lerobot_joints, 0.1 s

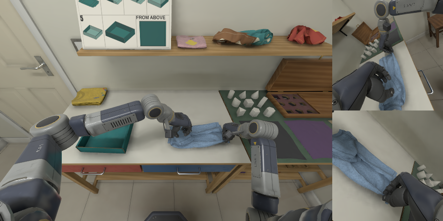R joints 54 22 -38 99 -154 84 161, 482 -313 848, -7 -1 -100, 98 17 -7, 0, tips 15 38 126, 19 52 126, 5 49 126, -13 47 122, -28 49 110. L joints 21 73 -87 91 75 -54 -4, 456 -72 933, 1 -3 -100, -31 95 -3, 23, tips 15 -28 124, 21 -66 125, 4 -66 125, -13 -66 122, -28 -68 109. Torso joints 583. Base. Head 0 46. Camera 114 -1 1446, 70 0 -72, 0 -100 0
{"right_j1.pos": 54.0, "right_j2.pos": 21.7, "right_j3.pos": -38.0, "right_j4.pos": 98.5, "right_j5.pos": -154.1, "right_j6.pos": 84.2, "right_j7.pos": 160.7, "right_grip.pos": 0, "right_thumb_x.pos": 15.1, "right_thumb_y.pos": 38.2, "right_thumb_z.pos": 125.5, "right_index_x.pos": 19.3, "right_index_y.pos": 52.5, "right_index_z.pos": 125.9, "right_middle_x.pos": 4.9, "right_middle_y.pos": 49.0, "right_middle_z.pos": 126.2, "right_ring_x.pos": -12.9, "right_ring_y.pos": 46.9, "right_ring_z.pos": 121.9, "right_little_x.pos": -27.7, "right_little_y.pos": 49.2, "right_little_z.pos": 109.5, "left_j1.pos": 21.4, "left_j2.pos": 72.8, "left_j3.pos": -86.8, "left_j4.pos": 90.9, "left_j5.pos": 75.4, "left_j6.pos": -54.4, "left_j7.pos": -4.3, "left_grip.pos": 24, "left_thumb_x.pos": 15.1, "left_thumb_y.pos": -27.9, "left_thumb_z.pos": 124.3, "left_index_x.pos": 21.1, "left_index_y.pos": -65.5, "left_index_z.pos": 125.3, "left_middle_x.pos": 3.8, "left_middle_y.pos": -66.1, "left_middle_z.pos": 125.3, "left_ring_x.pos": -12.9, "left_ring_y.pos": -66.1, "left_ring_z.pos": 121.8, "left_little_x.pos": -27.5, "left_little_y.pos": -68.0, "left_little_z.pos": 108.9, "t1.pos": 583.3, "forward.pos": 0.0, "left.pos": 0.0, "turn_left.pos": 0.0, "pan.pos": -0.1, "tilt.pos": 45.8}

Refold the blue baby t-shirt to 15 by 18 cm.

{"right_j1.pos": 52.2, "right_j2.pos": 24.7, "right_j3.pos": -38.1, "right_j4.pos": 96.2, "right_j5.pos": -153.7, "right_j6.pos": 85.4, "right_j7.pos": 162.1, "right_grip.pos": 0, "right_thumb_x.pos": 17.7, "right_thumb_y.pos": 65.2, "right_thumb_z.pos": 114.0, "right_index_x.pos": 19.4, "right_index_y.pos": 38.6, "right_index_z.pos": 120.2, "right_middle_x.pos": 4.5, "right_middle_y.pos": 40.5, "right_middle_z.pos": 121.4, "right_ring_x.pos": -12.9, "right_ring_y.pos": 46.8, "right_ring_z.pos": 121.9, "right_little_x.pos": -27.8, "right_little_y.pos": 49.2, "right_little_z.pos": 109.5, "left_j1.pos": 21.3, "left_j2.pos": 72.8, "left_j3.pos": -86.8, "left_j4.pos": 90.9, "left_j5.pos": 75.4, "left_j6.pos": -54.4, "left_j7.pos": -4.4, "left_grip.pos": 24, "left_thumb_x.pos": 15.2, "left_thumb_y.pos": -28.2, "left_thumb_z.pos": 124.4, "left_index_x.pos": 21.0, "left_index_y.pos": -65.6, "left_index_z.pos": 125.2, "left_middle_x.pos": 3.8, "left_middle_y.pos": -65.9, "left_middle_z.pos": 125.3, "left_ring_x.pos": -12.9, "left_ring_y.pos": -65.7, "left_ring_z.pos": 121.8, "left_little_x.pos": -27.5, "left_little_y.pos": -67.8, "left_little_z.pos": 108.7, "t1.pos": 583.3, "forward.pos": 0.0, "left.pos": -0.1, "turn_left.pos": 0.0, "pan.pos": 0.0, "tilt.pos": 45.7}
